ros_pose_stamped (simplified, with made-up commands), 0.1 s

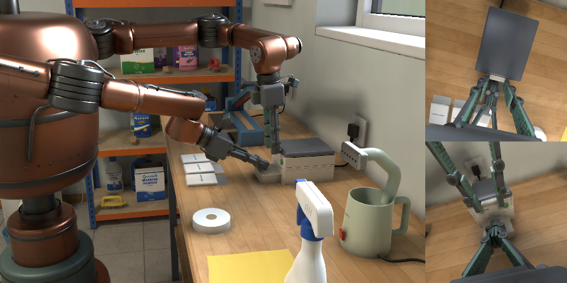R 598 356 49, 62 61 -48, 70 -71 0, 0. L 618 378 109, 8 8 -99, 70 -71 0, 39. Camera 1143 -667 524, -54 77 -33, 82 58 0
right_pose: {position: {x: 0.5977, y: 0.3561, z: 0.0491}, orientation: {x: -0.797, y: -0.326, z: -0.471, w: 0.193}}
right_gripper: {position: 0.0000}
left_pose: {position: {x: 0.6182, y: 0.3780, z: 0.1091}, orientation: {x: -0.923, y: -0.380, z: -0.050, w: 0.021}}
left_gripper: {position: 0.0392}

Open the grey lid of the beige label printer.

right_pose: {position: {x: 0.5981, y: 0.3564, z: 0.0380}, orientation: {x: -0.802, y: -0.327, z: -0.462, w: 0.190}}
left_pose: {position: {x: 0.6193, y: 0.3789, z: 0.1142}, orientation: {x: -0.924, y: -0.379, z: -0.048, w: 0.021}}
left_gripper: {position: 0.0282}
